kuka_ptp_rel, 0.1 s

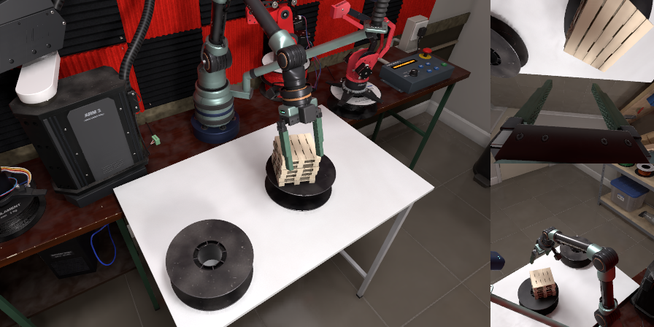R joints -47 8 105 45 0, 327 346 206, 26 27 -93, -73 68 0, 80. Camera 927 360 758, -69 -18 -70, -26 97 0

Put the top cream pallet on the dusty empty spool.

PTP_REL {A1 -0.07, A2 0.61, A3 1.12, A4 -1.73, A5 0.07}
